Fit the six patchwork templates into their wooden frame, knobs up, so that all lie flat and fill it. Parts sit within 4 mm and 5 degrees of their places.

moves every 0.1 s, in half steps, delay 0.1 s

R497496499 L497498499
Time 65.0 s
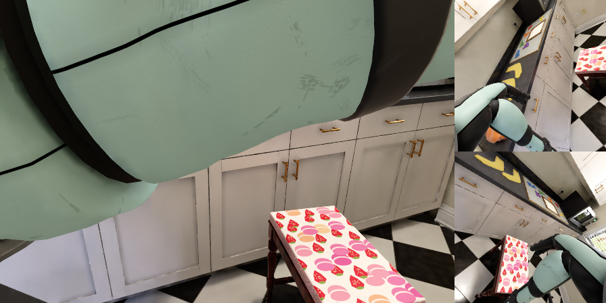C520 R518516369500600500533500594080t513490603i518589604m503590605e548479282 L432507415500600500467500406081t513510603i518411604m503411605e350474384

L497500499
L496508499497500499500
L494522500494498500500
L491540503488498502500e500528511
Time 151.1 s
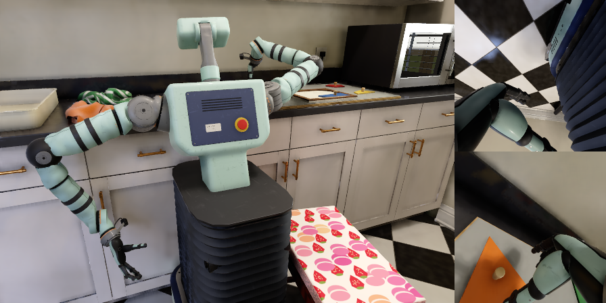C520 R529549646490599504498496600054t513493604i513584605m506537562e593525579 L432666438597504475515413546081t513510603i518411604m503411605e369574445

R581500525500532532500t500513500i500486500
R602500532504540543500t500512500i500487500
R616500536510546547500t500513500i500487500
R623502536515548548500t500504500i500498500
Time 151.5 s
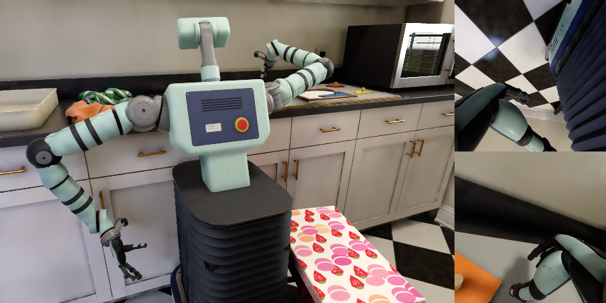C520 R547549653465593512525497597028t513510605i513566605m506537562e601527569 L432666438597504475515413546081t513510603i518411604m503411605e369574445

R621502536519550548500t500506499i501495499m500500498
R619506537525550546500t499500500i500497500m499500500e523508452
R616512536528550543500t500503500
R602516530527544535500t500499500i500501500m500500501
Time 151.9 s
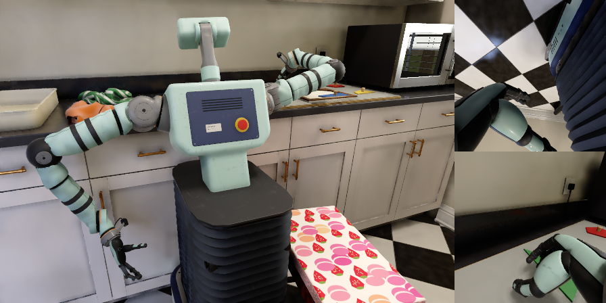C520 R574550663444571543560499580020t513516604i513561605m505537562e608528556 L432666438597504475515413546081t513510603i518411604m503411605e369575445

R583520524526536527500t500505499i500496499m500500499
R557518516521526518500t500502500i500499500m500500501
R533514510512516511500m500500501
R516506503506508504500t500505500i500496500m500500498
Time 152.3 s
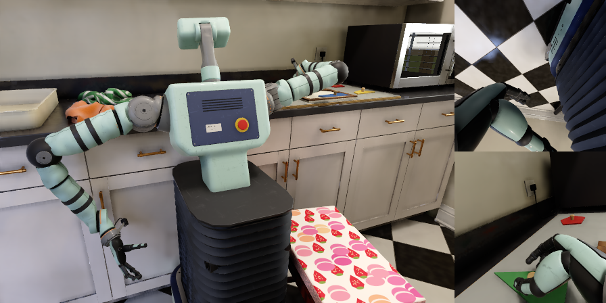C520 R590554669446552566577500563017t513519604i513559605m505537562e610528552 L432666438597504475515413546081t513510603i518411604m503411605e369574445

Rt500501500i499500500m501500500
Rt500505499i500496499m500500499
Rt500498500i500502500m500500501
R499500498
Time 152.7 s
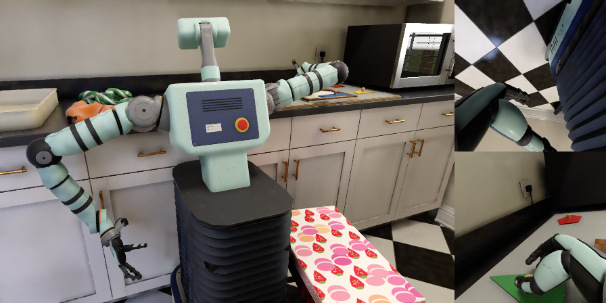C520 R591554669446550568579500562012t513522604i513557604m505537561e610529552 L432666438597504475515413546081t513510603i518411604m503411605e369574445

R499512498m500500501
R499526498
R499526498
R501522497
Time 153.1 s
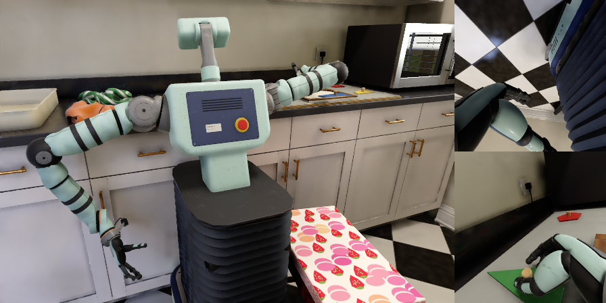C520 R591559669446550568579500562016t513519604i513559605m505536562e610529552 L432666438597504475515413546081t513510603i518411604m503411605e369574445

R501512497
R499504498
hold
hold
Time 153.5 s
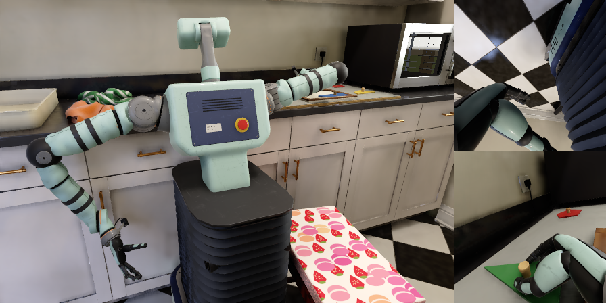C520 R591562669446550568579500562016t513519604i513559605m505536562e610529553 L432666438597504475515413546081t513510603i518411604m503411605e369574445

hold
Rt500504500i500497500
hold
Rt500504500
Rt500503500i500497500
Rt500503500
Rt500503500i500497500
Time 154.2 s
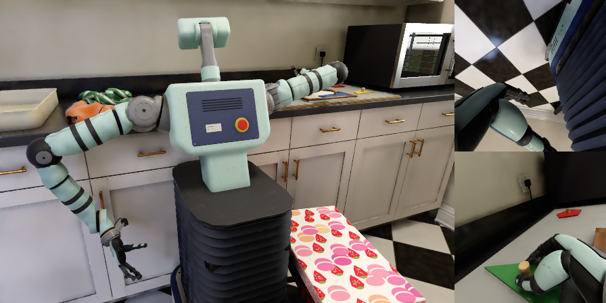C520 R591562669447550568579500562010t513523604i513556605m505536562e610529553 L432666438597504475515413546081t513510603i518411604m503411605e369574445

Rt500503500i500497500
Rt500503500i500497500
Rt500503500i500497500
Rt500503500i500497500
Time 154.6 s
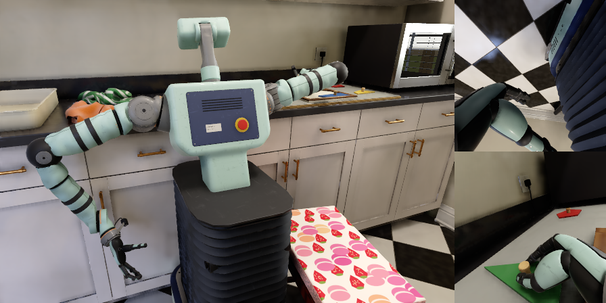C520 R591562669447550568579500562005t513527604i513553605m505536562e610529553 L432666438597504475515413546081t513510603i518411604m503411605e369574445

Rt499499500i500496500
Rt500502499i500498499
Rt500507498i501495498m500500498
Rt501510497i501493497m500500497
hold
Rm500500497
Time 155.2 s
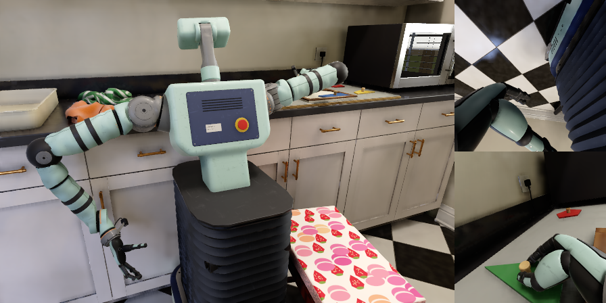C520 R591562669447550568579500562002t513529604i513550605m505537560e610529553 L432666438597504475515413546081t513510603i518411604m503411605e369575445

hold
Rm500500497
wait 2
Rm500500498
hold
R501494497
R501492497i501493498m500500498
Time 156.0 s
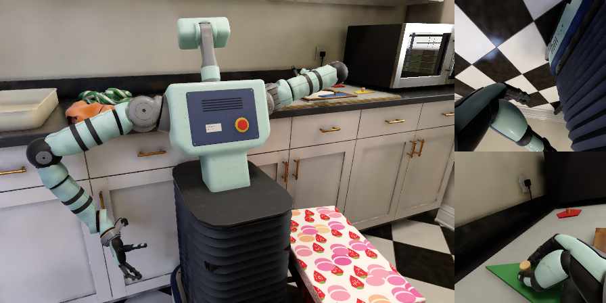C520 R591562669446550568579500562001t513529604i513550604m506537555e610529553 L432666438597504475515413546081t513510603i518411604m503411605e369574445

R501486497
R499482498
R499480498
R499480498
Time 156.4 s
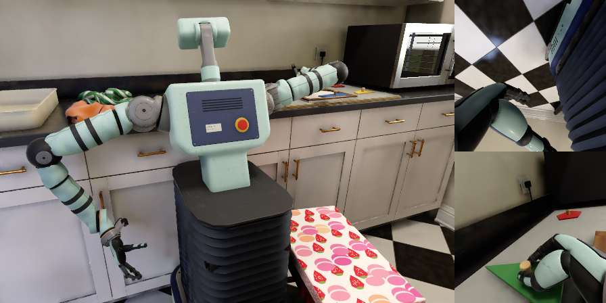C520 R591559669447550568579500562001t513529604i513550605m506537553e610529552 L432666438597504475515413546081t513510603i518411604m503411605e369574445

R501486497
R501492497
hold
hold
R499490498
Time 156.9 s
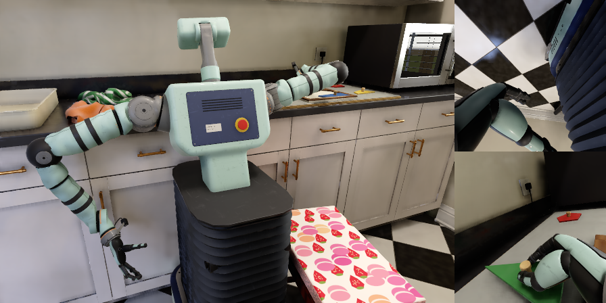C520 R591557669447550568579500562001t513529604i513550605m506537553e610528552 L432666438597504475515413546081t513510603i518411604m503411605e369574445

R501484497
R506480498500502500500
R515478499500506500500
R535478503502512499500e501506504
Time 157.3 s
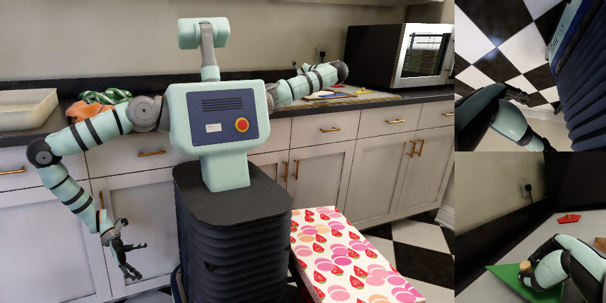C520 R592555669447550568579500561001t513529604i513550605m506537553e610528552 L432666438597504475515413546081t513510603i518411604m503411605e369574445

R557480506502518499500
R582486510503526501500
R601492511503534501500
R610496512503538501500
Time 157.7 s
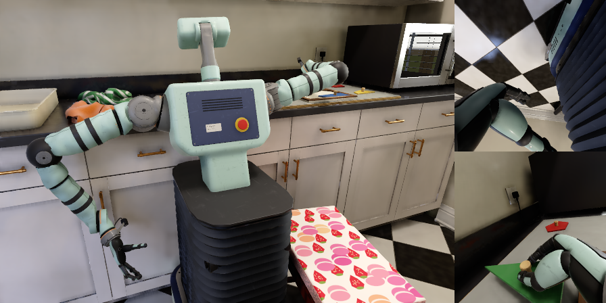C520 R604551671457549576587500550001t513529604i513550605m506537553e610529552 L432666438597504475515413546081t513510603i518411604m503411605e369574445

R615496513504540501500
R617496514504540501500
R617496514504540499500
R615498515504540499500
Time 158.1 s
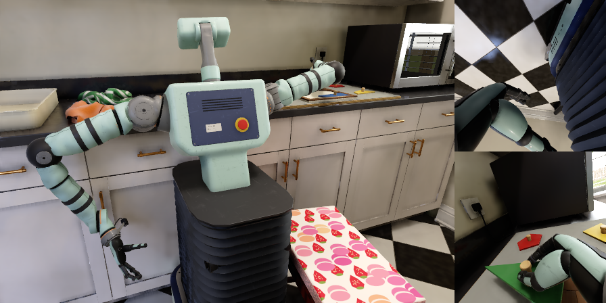C520 R630551675479547586597500523001t513529604i513550605m506537553e608529558 L432666438597504475515413546081t513510603i518411604m503411605e369574445

R613500516502540499500
R598502515502536499500
R580504510504530499500
R555502506504522499500
